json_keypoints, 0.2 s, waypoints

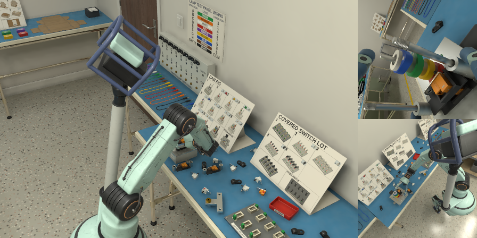R 242 534 130, -40 85 -34, 12 -31 -94, 128, tips 0 -71 149, 63 34 149, -64 34 148. Base. Camera 88 -1042 1284, 7 83 -55, 100 -9 -1
{"arm": {"points": [289.7, 432.2, 171.0, 232.4, 557.7, 200.2, 250.9, 511.1, 60.7], "thumb": [0.0, -71.2, 148.9], "index": [63.4, 34.3, 148.8], "middle": [-64.4, 34.3, 148.5]}, "base": [0.0, 0.0, 0.000]}

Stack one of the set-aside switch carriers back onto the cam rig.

{"arm": {"points": [289.7, 432.2, 170.7, 231.6, 560.0, 206.3, 251.8, 508.9, 53.8], "thumb": [0.0, -81.6, 147.0], "index": [72.4, 42.3, 145.8], "middle": [-72.4, 42.3, 146.4]}, "base": [-0.1, 0.0, 0.000]}
